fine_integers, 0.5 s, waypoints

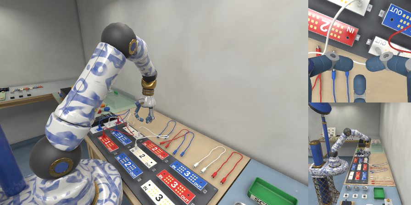R 475 165 145, -13 -3 -99, 14 99 -5, 21, tips 0 -18 133, 16 9 133, -16 9 133. Base. Camera 42 -385 538, 62 69 -37, 75 -66 1
47460,16539,14483,-2120,-30012,578,2069,0,-1842,13281,1570,900,13276,-1596,938,13282,0,0,0

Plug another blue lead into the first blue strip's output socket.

58752,17232,9483,10449,-26677,-317,2050,0,-1797,13243,1593,915,13292,-1620,952,13297,-1,-1,1
